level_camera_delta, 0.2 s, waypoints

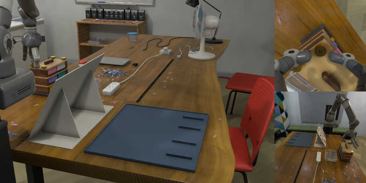R -534 451 1588, 0 100 0, -47 0 88, 33, tips 0 -29 158, 30 125 157, 0 27 160, -30 125 157. Base. Camera 609, 0 35 94, 100 0 0

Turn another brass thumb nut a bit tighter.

R500488500500500500499t500501500i500500500m500501500r500500500
